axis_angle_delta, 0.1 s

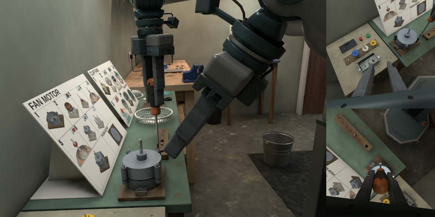R 518 -49 233, 0 0 -100, -43 90 0, 32. L 520 221 230, 45 -36 -82, -62 -78 0, 35. Base. Camera 603 570 403, -16 -94 -30, -98 18 -5

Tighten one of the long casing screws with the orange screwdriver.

right position: 0.0 0.1 -0.5; rotation: -0.11 -0.05 0.99 2.5; gripper: 2.2
left position: 0.0 0.0 0.0
base: 0.0 0.0 0.0
